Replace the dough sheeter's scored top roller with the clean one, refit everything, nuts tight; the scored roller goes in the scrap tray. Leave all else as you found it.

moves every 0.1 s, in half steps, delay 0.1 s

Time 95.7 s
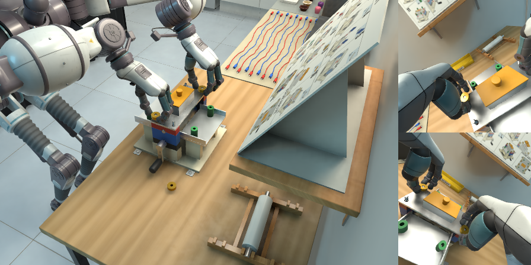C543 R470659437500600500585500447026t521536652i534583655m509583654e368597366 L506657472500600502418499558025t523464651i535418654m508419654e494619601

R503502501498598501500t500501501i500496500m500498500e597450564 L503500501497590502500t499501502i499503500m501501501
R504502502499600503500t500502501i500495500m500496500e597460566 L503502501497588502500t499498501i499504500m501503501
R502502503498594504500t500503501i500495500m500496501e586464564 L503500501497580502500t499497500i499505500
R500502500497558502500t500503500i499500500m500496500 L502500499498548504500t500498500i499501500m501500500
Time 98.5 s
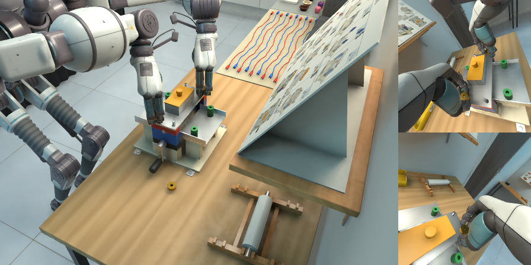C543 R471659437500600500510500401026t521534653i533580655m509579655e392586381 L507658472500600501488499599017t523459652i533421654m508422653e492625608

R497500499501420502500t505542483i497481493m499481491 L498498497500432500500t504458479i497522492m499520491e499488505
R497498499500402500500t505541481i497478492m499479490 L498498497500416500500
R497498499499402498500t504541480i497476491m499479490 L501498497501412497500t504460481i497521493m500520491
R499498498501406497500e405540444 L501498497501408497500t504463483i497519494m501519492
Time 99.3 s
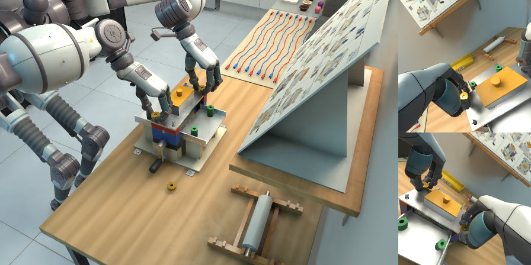C543 R470659437499600498592500461014t524542652i535578654m508576653e364596365 L506658471499600499408499540016t522459652i534423654m509421654e495619597

R503498501502446499500m501501500 L503498501503432498500i500499500m499500500e509474428
R501498502502484499500t500500499i500501499 L502498503503478498500i500499500m499499499
R500498504502532499500t499500499i500501499m500501499e519514501 L500498504502538499500t501499499i500499500e493486536
R500500504502568499500t499499499i500503500m500502499 L500500504500582500500t500501499i500496500m500497500
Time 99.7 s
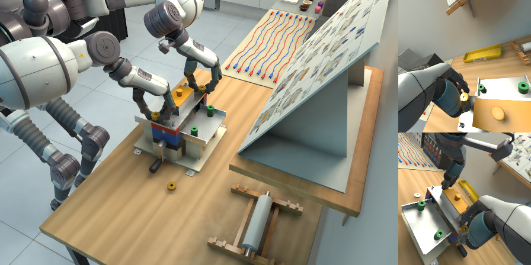C543 R470659436500600499600500499019t526539652i535579654m509578654e356600361 L506657471500600500400500494020t522462653i534422654m508421654e497615583

R501502506500584500500m500502499 L500500504500604500500e481516603
R503500505500586500500 L503502505499606503500i500498500m500499500
R501500502498588501500i500500501m499500500 L502500503498602504500i500501500m500501500
R502502499499594503500i500499500e596464550 L501502502497596502500t500501500i500501500e482532564
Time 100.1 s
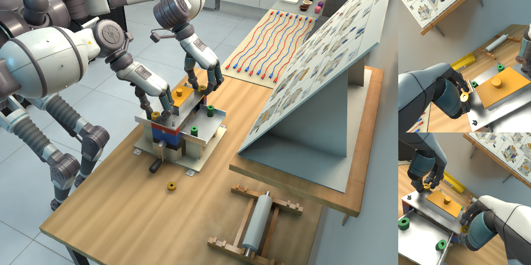C543 R471659437500600500587500451024t525538652i535582654m509582653e367598365 L506657472500600502416499554024t522463652i534418654m508418654e494617600

R503502501499598503500t497497502i499500501m500502501e598448561 L500498500497592502500t500502502i499499501m501499501
R501500502498600501500t497499502i499497500e597454566 L503498501497588502500t500500502i499502501m501502501
R501498502497600502500t497496501i499496500e590458568 L503498501497586502500t500498501m501503501
R500500500497572502500i499495500e562468552 L502500499497560502500t500496500i500505500m501504500
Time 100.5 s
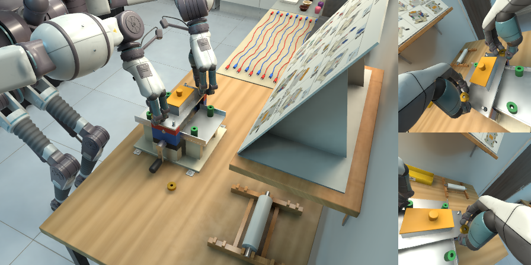C543 R471659437500600502546502411026t523536653i535582655m509583654e385591375 L506658472501600502458499591026t522465653i534418654m508418654e492622608

R502500499497534502500t500509498i499496499m500496499 L502500499497528502500t500492498i500504499m500503499
R496500498497510502500t502526492i498489496m499488496 Lt502478493i499510497m500509496
Rt505540484i497482493m499481492 Lt503470488i498514495m499513494
Rt505542480i497479492m499481492 Lt503472489
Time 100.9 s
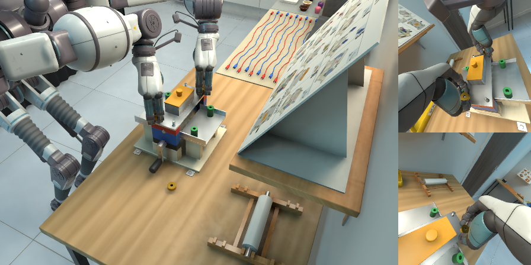C543 R471659437500600500507500400018t522541652i534578654m509580653e393587382 L507658472501600500491500600017t522460653i534421654m509422654e492625608

R497498499500486500500i497478491 L497498499500488500500
R496498498500448500500t505540480i496477491m499481492e456500472 L497498499502456499500t502480493i498510496m500508496
R498498497500414500500t505537483i495479492m500483493 L496498498502428499500t502481494i498510497e500494500
R497498495499398498500t504534485i496481493m500485494 L496498498502412499500e508516477
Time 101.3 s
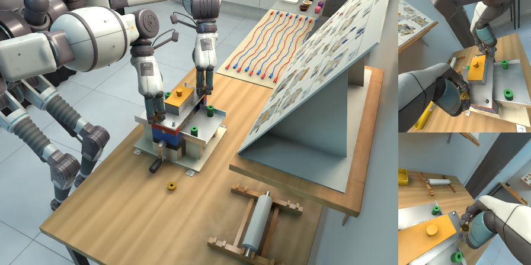C543 R471659437499600500521500402014t521543651i535577654m508578653e390587380 L507658472500600500479500598015t522458652i534422654m509423653e492624609

R497498495499396498500t504532486i497482493m500486494 L498500497500408500500t503476491i498513496m499511495
R498498497502402499500t503528488i497484494m500488495e397540442 L498500497502402499500t504473489i497514495m499513495
R500498496502410499500t503525490i496486495m500490496 L500498496502398496500m500512495
R500498496502414499500t501514496i498492498m500494498e417542460 L501498497502396496500t502485496i498508498m500506498
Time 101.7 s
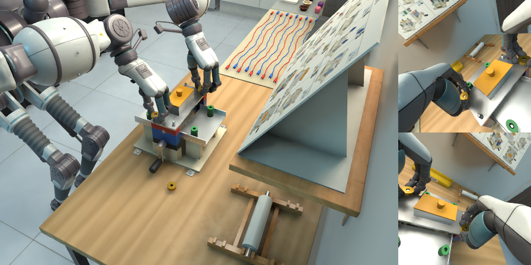C543 R470659437499600499579500439014t522543652i535577654m508578653e372592369 L506658472499600500425499566015t521458652i534422654m508423653e494624603

R501498497502412499500t500501500i500499500m500499500 L502498499503394498500t500499500i500501500m500500499
R502498496502422499500t500500499i501500500m500500499e437536474 L503498498503404498500t500501500i501499500m500499500e512474398
R502498496502456496500t500500499m500500499 L503498498503444498500m500499500
R503498498503498498500i500501500m500501500e493512495 L503498501503496498500t501499499i500499500m500499500e499476491
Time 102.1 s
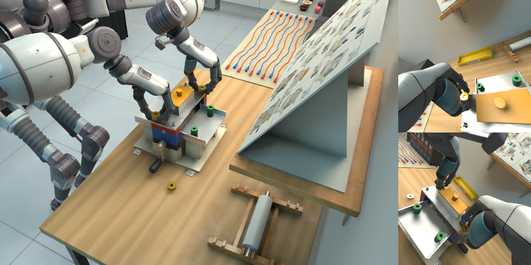C543 R470659436499600498600501493018t522540652i535578654m508579653e357600362 L506658471499600499400499501018t520461653i534421654m508422653e497620585

R504500502502544499500t500501500m500502501e528512504 L504500502503554501500t501499499i500498500m500498500e491492552
R502500503500574500500t500499499i500503499m500504500 L502500503501590502500t501500499i500497500m500497500
R503500505500584500500t500499500m500502500 L502502503498606501500i500498500e481526603
R504500502500586500500 L503502505498606501500i499500500
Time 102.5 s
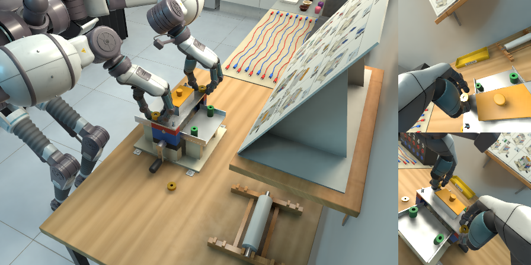C543 R470659436500600500598500481021t522539652i535580654m508580653e361601362 L506657471500600501401500516022t521463653i534420654m508420653e496619591

R503500501500590500500m500498500e592462546 L502500503498602501500i500501500m500501500e480526577
R503500501498596501500i500499501e598454554 L501500502497598502500m500502500
R504500502499600503500t500497501i498500501m501500501e600446564 L502500499497594502500t500500501i500501500m501501501
R502502503498604504500i498497501m501498501e598452568 L503502501498590504500t500504501i499503500m501502501
